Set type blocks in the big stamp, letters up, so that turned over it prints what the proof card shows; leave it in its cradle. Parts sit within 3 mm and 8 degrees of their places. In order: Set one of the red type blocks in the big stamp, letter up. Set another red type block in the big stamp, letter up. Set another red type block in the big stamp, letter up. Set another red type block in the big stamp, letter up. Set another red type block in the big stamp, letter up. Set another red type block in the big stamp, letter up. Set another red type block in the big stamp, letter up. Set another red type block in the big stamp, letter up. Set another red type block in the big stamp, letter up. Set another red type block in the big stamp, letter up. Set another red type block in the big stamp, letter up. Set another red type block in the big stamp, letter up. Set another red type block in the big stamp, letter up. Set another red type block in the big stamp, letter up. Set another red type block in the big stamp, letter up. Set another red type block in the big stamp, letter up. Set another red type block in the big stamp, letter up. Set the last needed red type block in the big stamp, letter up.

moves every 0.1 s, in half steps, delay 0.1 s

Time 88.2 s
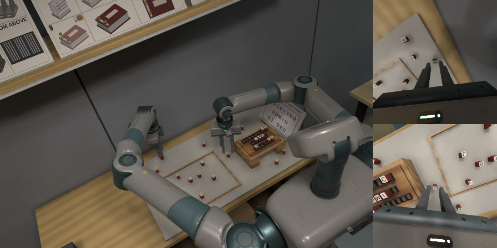C543 R499771483499600500400499503029e583707499 L420770491500600505490495599028e418688403

R501542498
R501532498
R503518499
R503508499
R503502499500500500480
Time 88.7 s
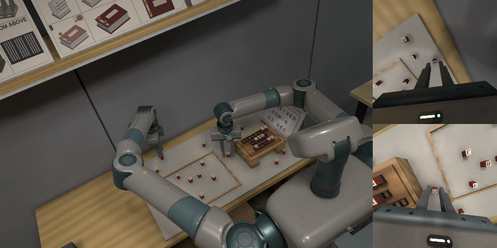C543 R499778483499600500400499503029e583711499 L420770491500600505490495599028e418688403

hold
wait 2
R503496499
R503484499
R503468499
R506440500500504500500
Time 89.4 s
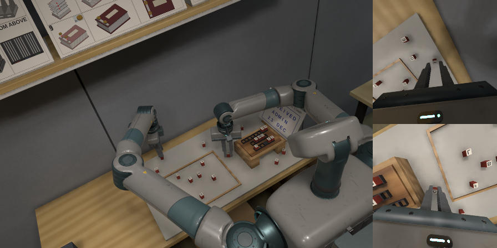C543 R499777483500600500400499503015e583711499 L420770491500600505490495599028e418688403

R512414502500510500500
R534398513500530500500
R560396523500552500500
R594408536500578500500e587448517 Le505506506
R620426546500598500500
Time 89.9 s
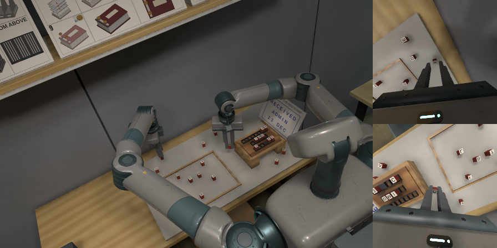C543 R505761486499600501402499521015e591701501 L420770491500600505490495599028e418688403

R639444552500608500500
R645462554498608499500
R629486549498596499500
R603508539499576497500
R566524523499550497500
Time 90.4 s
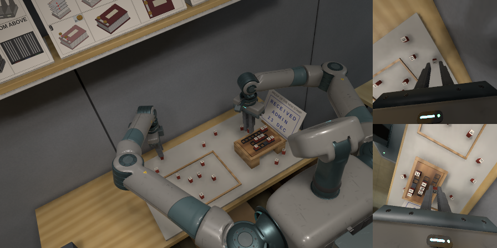C543 R530752496499600501438499578015e616698502 L420770491500600505490495599028e418688403

R536532511
R515526505
R506516500
R503508499
R501502498502500501500
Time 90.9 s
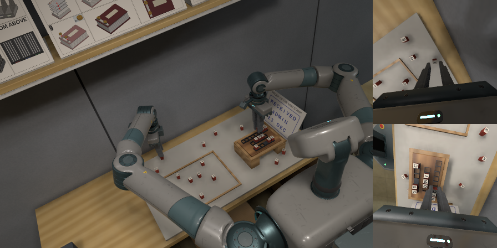C543 R536757498500600500451500587015e620700502 L420770492500600505490495599028e418688403

R501500498
hold
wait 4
R499498497
hold
hold
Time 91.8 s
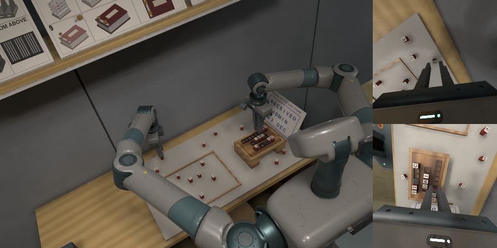C543 R536757498500600501451499587015e620701502 L420770492500600505490495599028e418688403

R501500498
R504500499
R504504499
R504506499
R503510499
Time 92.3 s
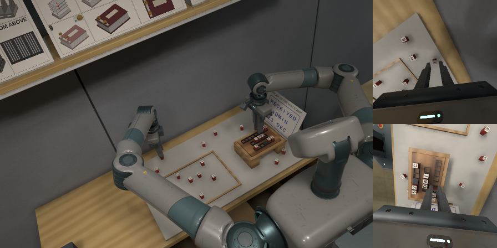C543 R537758499500600501451499587015e621701502 L420770492500600505490495599028e418688403

R501510498
R501512498
R501512498
hold
hold
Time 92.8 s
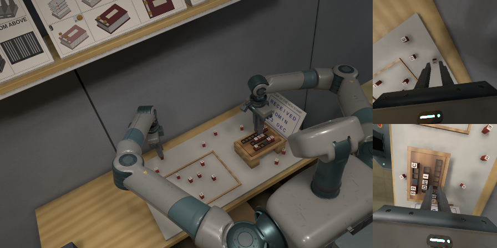C543 R537761499500600501451499587015e621703502 L420770492500600505490495599028e418688403

R501502498
R501500498
hold
hold
R501500498500500500514
R501500498500500500507
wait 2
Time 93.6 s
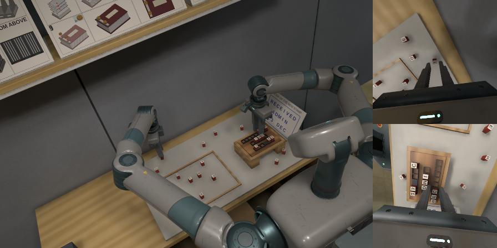C543 R537761499500600501451499587024e621703502 L420770492500600505490495599028e418688403

R501490498e496488501
R501474498
R504464495500504500500
R509460486500512500500
R523466467500532500500
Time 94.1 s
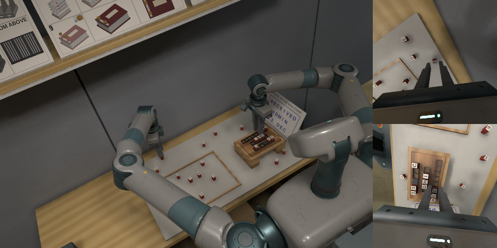C543 R537758498500600501452499588022e621700502 L420770492500600505490495599028e418688403

R542474440500560500500
R558482414500586500500e544470493
R570492396500604500500e549462490
R578500392500614500504e556466488
R580512399498622499500
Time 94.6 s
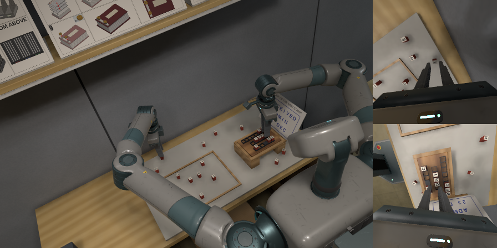C543 R546754485500600502498498600022e629694501 L420770492500600505490495599028e418688404

R578528424498626499504
R573552466496628499500
R561570505497622501503
R547578523497600501500
R533568527498572499500
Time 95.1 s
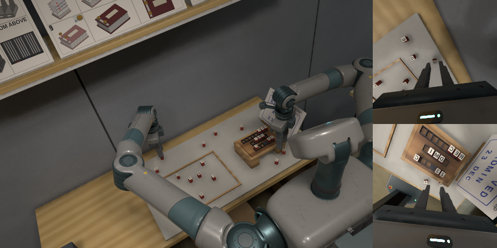C543 R560762476501600501573499568033e642698497 L420770491500600505490495599028e418689404

R519546519500542500500 L501498498
R510526509
hold
hold
R501500498500500500500
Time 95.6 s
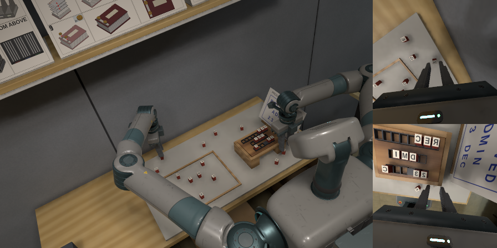C543 R563770479501600500588499548033e645702496 L420770492500600505490495599028e418689404

hold
hold
R499514497
R499530497e496510501
R499540497e494518500
R499540497
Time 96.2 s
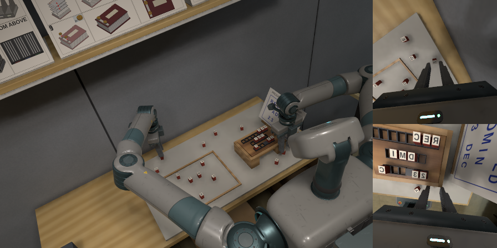C543 R563773479501600500588499548033e645703496 L420770492500600505490495599028e418689404

R501532498
R501520498
hold
hold
hold
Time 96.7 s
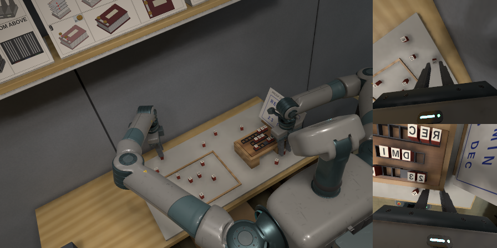C543 R563778479501600500588499548033e645706496 L420770492500600505490495599028e418688404

R501498498500500500476
hold
hold
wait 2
R501490490
R500484479
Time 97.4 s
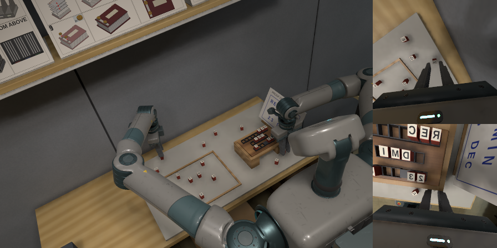C543 R563778479501600500588499548020e645706496 L420770492500600505490495599028e418688404

R502482459
R503486444
R503498444
R503506457
R502512473
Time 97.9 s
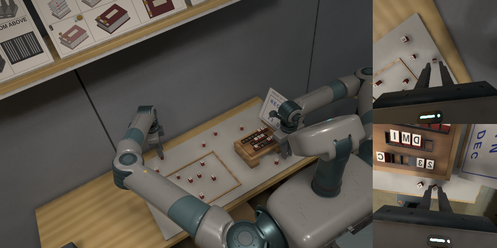C543 R563776470501600500588499548020e643706497 L420770492500600505490495599028e418688404

R502512486
R502510494
hold
hold
hold
hold
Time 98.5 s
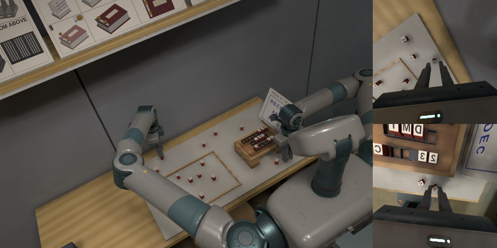C543 R563778469501600500588499548020e643707497 L420770492500600505490495599028e418688404

R501500498500500500515
R501500498500500500508
hold
hold
R501496498
R501482498
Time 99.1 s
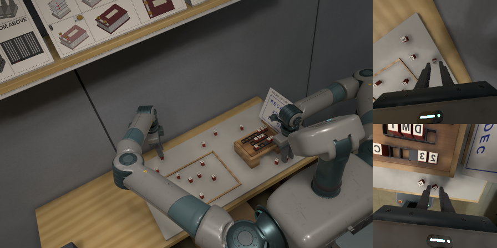C543 R563778469501600500588499548028e643707497 L420770492500600505490495599028e418688404

R501468498
R501462498500494500500
R501462498500484500500
R500464500500462500500
R500464500500440500500e499474502
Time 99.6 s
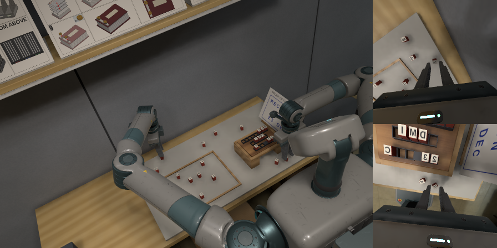C543 R563772469501600500584499555028e643703497 L420770492500600505490495599028e418688404

R501470503500420500500e502476501
R502480501500412500500e500484500
R502494501500424500500e498494499
R502506501500444500500
R500508500500468500500
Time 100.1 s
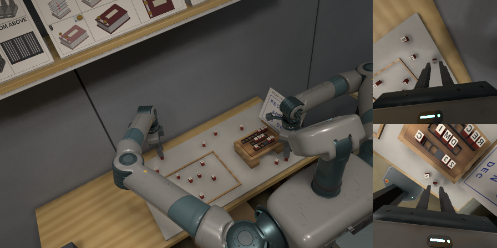C543 R563769470501600500546500589028e643700497 L420770492500600505490495599028e418688404

hold
hold
R501500498
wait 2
R501514498
R503530499
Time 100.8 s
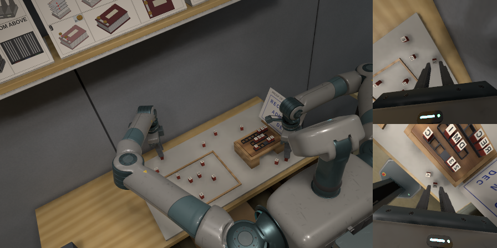C543 R563770470501600500540500591028e643701497 L420770492500600505490495599028e418688404

R503542499
R503542499
R501532498
hold
R499508497
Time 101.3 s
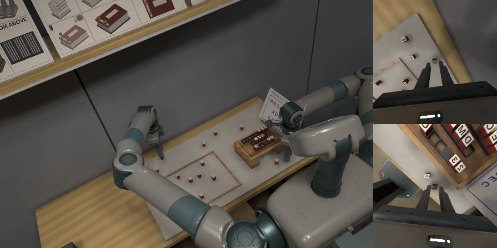C543 R564777470501600500541500591028e643705497 L420770492500600505490495599028e418688404

R501502498502500501481
R501500498
hold
hold
R501496498
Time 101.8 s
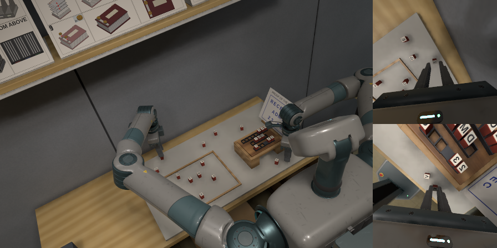C543 R564778470500600501541499591015e643706497 L420770492500600505490495599028e418688404

R499484497
R496468499500506500500
R487444502500526500500
R475426505500550500500
R462416509500578500500
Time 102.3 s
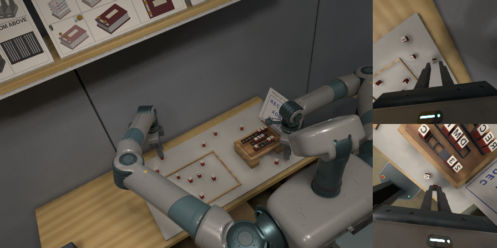C543 R562771470500600501550499586015e642702497 L420770492500600505490495599028e418688404

R448416511500602500500e445448516 Le505502506
R441420515500616500500e438448516
R438424518500624500500e439446514
R437434528500628500500
R437448541500628500500
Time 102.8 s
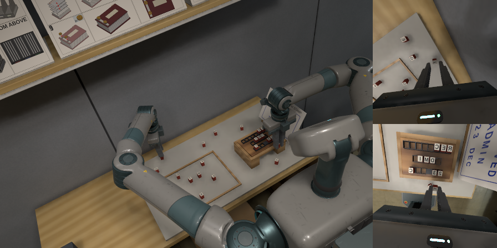C543 R551756474501600500596499528015e631692500 L420770492500600505490495599028e418688404

R438464556500628500500
R439476569499628502500
R439484575501630503500
R440488578502628501500e455488505
R446498571502616501500e459490504
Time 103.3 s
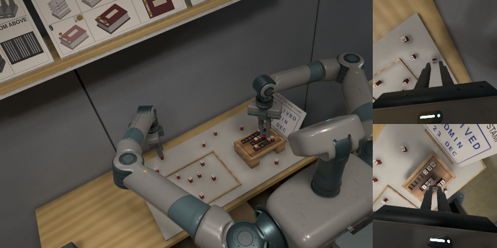C543 R540751486501600498587498451015e623689501 L420770492500600505490495599028e418687404

R454512561502596501500
R470528543502568501500
R482538524502540501500
R493532510
R499522504
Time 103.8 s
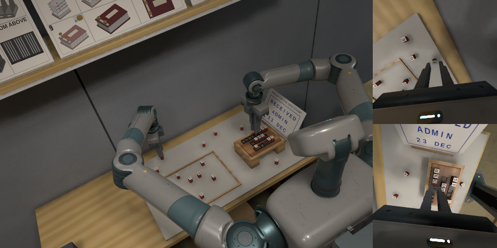C543 R532756496501600498549498413015e617690502 L420770492500600505490495599028e418687404

hold
hold
R501500498
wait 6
R502500501502502501500
R502504501
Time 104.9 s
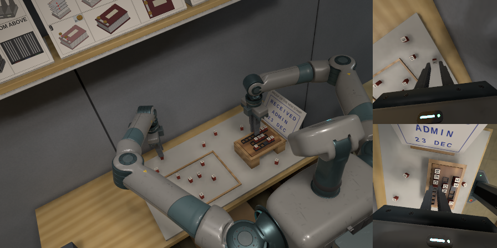C543 R532757496500600499548499412015e617691502 L420770492500600505490495599028e418687404

R504508501
R502510501500502500500
R503512499
R501512498
R501512498
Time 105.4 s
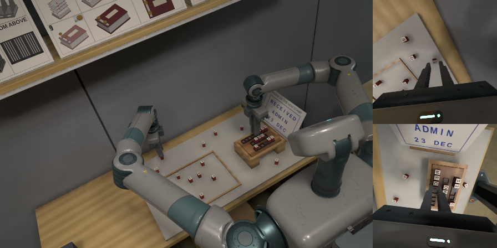C543 R532760496500600499547499412015e617692502 L420770492500600505490495599028e418687404

R501508498
hold
R501502498
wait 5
L502486494498498499500
L503476490496496501500
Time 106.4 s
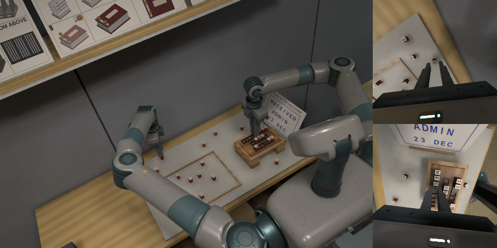C543 R532761496500600499547499412015e617692502 L420770491500600505490495599028e418687404

L504468489492494500500
L504470487492494500513
L504480489
L502492492496498499520
hold
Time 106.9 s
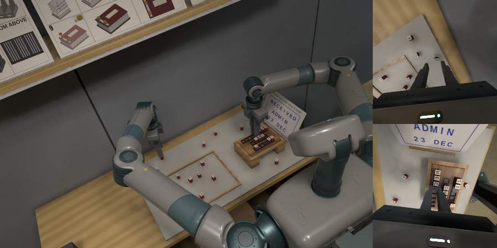C543 R532761496500600499547499412015e617692502 L420766490500600501487499599050e419685404

hold
hold
hold
R501498498
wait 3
R501498498500500500514
R501498498500500500507
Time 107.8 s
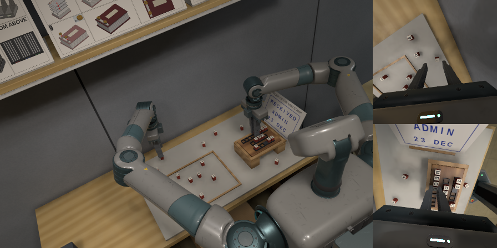C543 R532761496500600499547499412027e617692502 L420766490501600500487500599050e419685405

hold
hold
R501494498 L501500498502500501478
R501480498 L499506502504500501500
R505468497 L498514506506500502500
